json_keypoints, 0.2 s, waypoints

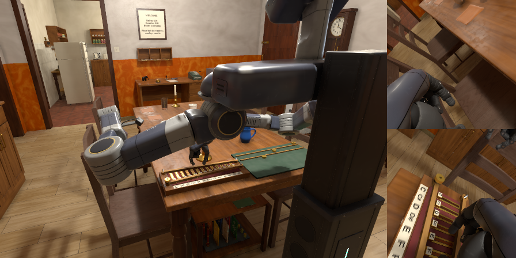R 430 150 856, 1 0 -100, 21 98 0, 21, tips 14 22 124, 15 72 125, 7 44 73, -10 41 63, -22 40 58. L 499 470 932, 0 -1 -100, -99 15 0, 18, tips 15 -24 124, 15 -70 125, 6 -43 74, -10 -40 66, -21 -39 60. Base. Camera -413 464 1375, 88 -30 -36, -33 -94 -1
{"right": {"points": [429.2, 149.6, 976.0, 425.9, 130.0, 856.0, 434.4, 169.9, 856.1], "thumb": [14.5, 22.0, 123.9], "index": [15.3, 71.7, 124.9], "middle": [6.6, 44.0, 72.9], "ring": [-9.6, 40.8, 63.1], "little": [-21.6, 39.6, 58.1]}, "left": {"points": [498.9, 471.0, 1051.9, 480.0, 473.0, 931.9, 517.6, 467.3, 931.9], "thumb": [15.3, -23.7, 124.3], "index": [15.1, -70.1, 125.4], "middle": [5.8, -43.3, 74.3], "ring": [-9.8, -40.0, 66.2], "little": [-21.1, -38.7, 59.7]}, "base": [0.0, 0.0, 0.000]}

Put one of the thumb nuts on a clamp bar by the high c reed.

{"right": {"points": [451.0, 27.0, 975.9, 447.8, 6.1, 855.9, 454.2, 47.0, 855.8], "thumb": [14.7, 22.6, 124.0], "index": [15.2, 71.1, 124.9], "middle": [6.6, 43.9, 73.8], "ring": [-9.6, 40.8, 64.0], "little": [-21.4, 39.5, 58.3]}, "left": {"points": [498.7, 470.2, 1051.5, 480.2, 472.6, 931.5, 516.9, 466.7, 931.5], "thumb": [15.4, -22.8, 124.3], "index": [15.4, -69.8, 125.4], "middle": [6.6, -44.0, 73.8], "ring": [-9.8, -40.9, 65.4], "little": [-20.8, -38.6, 59.7]}}
